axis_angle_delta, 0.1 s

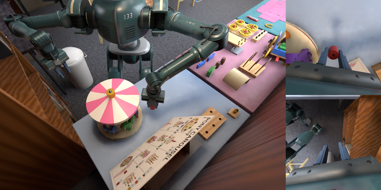R 317 -279 180, -1 1 -100, 84 -54 -2, 35. L 416 200 58, 1 0 -100, 9 100 0, 31. Base. Camera 813 203 750, -55 -7 -83, -8 100 -3

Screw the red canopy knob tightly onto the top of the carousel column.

right position: 0.0 0.0 0.0
left position: 0.0 0.0 5.7; rotation: 0.59 0.59 0.55 0.4; gripper: 0.0
base: 0.0 0.0 0.0
